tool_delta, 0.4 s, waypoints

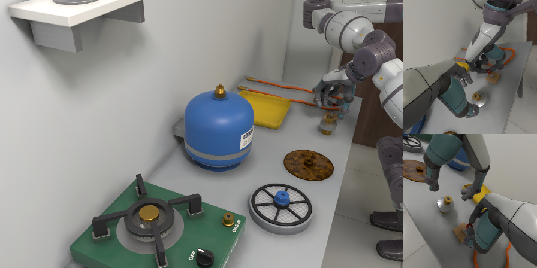R 491 644 1172, 0 100 0, -100 0 2, 5, tips 24 39 133, 27 73 136, 9 56 79. L 446 598 1069, -1 100 0, 48 1 -88, 65, tips 22 -15 153, 34 -101 155, 9 -101 154. Base. Camera 700, 0 55 83, 100 -1 0

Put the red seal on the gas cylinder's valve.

R500500500500500500495t501509496i501491496m500500500 L505500558500501509500t500500500i500500500m500500500
